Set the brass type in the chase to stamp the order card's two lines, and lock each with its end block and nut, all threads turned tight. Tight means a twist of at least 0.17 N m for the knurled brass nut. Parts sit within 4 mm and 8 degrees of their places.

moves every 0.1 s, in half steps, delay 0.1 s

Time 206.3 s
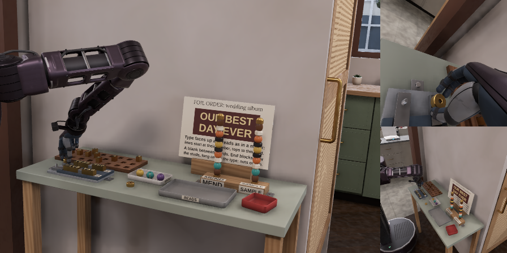C512 R405607597500600499447500585022t512522604i520556605m505556605r491534555l482532550e462523548

R498500501501626498500t502517495i498493498m499492497r500500499l500501499e480582534
R495500503501628498500t505531485i497484494m499484491r500500498l501501498e446530582
R493500502500620500500t505537480i497480492m499480490
R495498503502604499500t506534481m499483491r500500498l501500498e379398626
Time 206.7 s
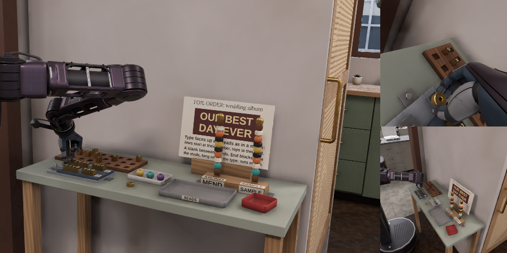C512 R405608597499600499521502598017t512526604i519555605m505555604r491534554l482533549e459537553

R497498503501600496500t506534482m500482492r500500498l500500498e359380616
R501498502499612496500t506532483i499481493m501483492r500500498e354400592
R501496502499628498500t505531485i500482494m501485493r500500498l500500498e379446561
R499498502501634498500t505528487i500486495m498486494r500500498e409476541
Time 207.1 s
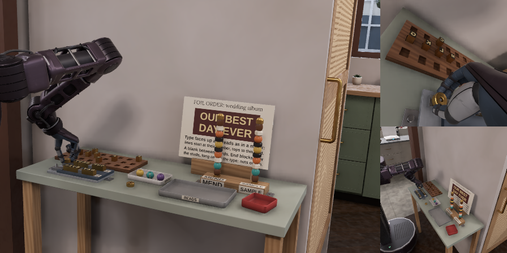C512 R405608597499600499580501561016t511526604i518554604m507555605r491534552l482533546e436520574

R499498502501634498500t505524490i499489497m497488495r500500498l500501498e436496528
R499498502501632498500t505520492i498492497m498490496r500501498e458502517
R499498502501632498500t505517494i498493498m499492497r500501498l500501498e474508511
R500498500501632498500t505514495i498494498r500501498e490510506
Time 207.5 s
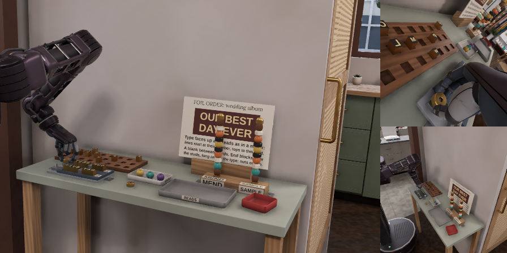C512 R405608597499600500597501476016t510526604i521554605m504554605r492534549l482534544e422517580

R502498501500632500500i498492498l500501499e506514502
R502498501500634500500t504517495r500501499
R500498500500634500500t504520493i498490497m500491496
R500498500500634500500t504523492i498488496m500489496
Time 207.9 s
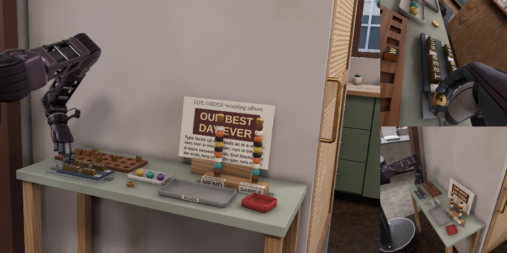C512 R405608598500600500542500409017t512525604i521554605m505554605r492535547l482535543e423520580

R501500498500632500500t504522492m500490496
R501500498501632498500t504523492m500489496e594526448
R501500498501634498500t504522492m500490496e607532431
R501498498500634500500t504521493i497490497
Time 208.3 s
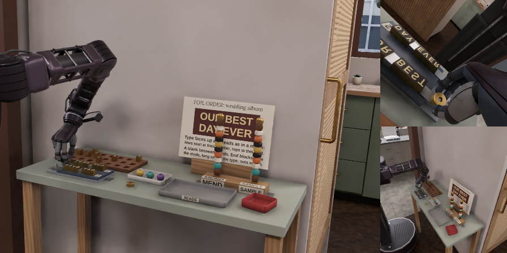C512 R405608598500600500456500410016t511525604i521554605m505553605r492536547l482535543e437525574

R499498498502634501500t504519493m500492497e587502421
R499500498502632501500t504518494i498491497
R498500499502634501500t504517494m500493497
R496500499500634500500
